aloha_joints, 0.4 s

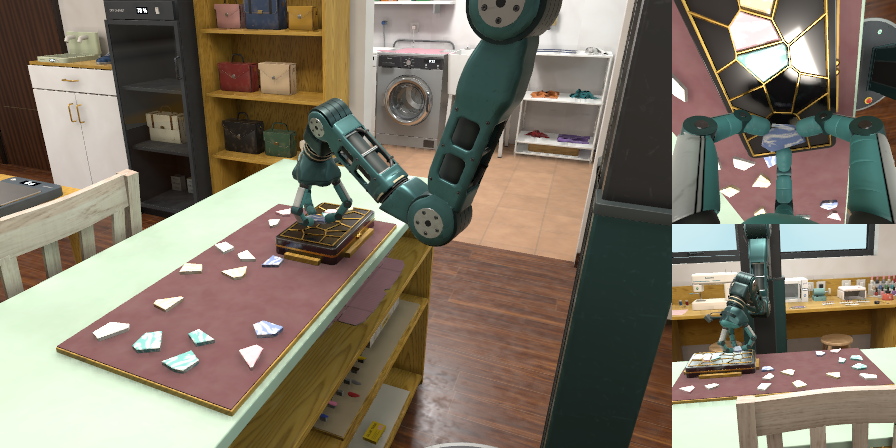R joints 9 8 120 -20 -92 -156, 440 -94 73, 1 0 -100, -76 65 0, 33, tips 0 -26 136, 21 12 136, -21 12 136. Torso joints 648. Base. Camera -40 799 506, 40 -83 -40, -90 -44 0
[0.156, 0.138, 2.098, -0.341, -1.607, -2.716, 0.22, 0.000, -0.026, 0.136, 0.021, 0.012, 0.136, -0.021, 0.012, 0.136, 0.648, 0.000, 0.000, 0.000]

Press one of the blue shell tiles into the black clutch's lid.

[0.157, 0.135, 2.083, -0.341, -1.593, -2.710, 0.12, 0.000, -0.024, 0.135, 0.019, 0.011, 0.135, -0.019, 0.011, 0.135, 0.648, 0.000, 0.000, 0.000]
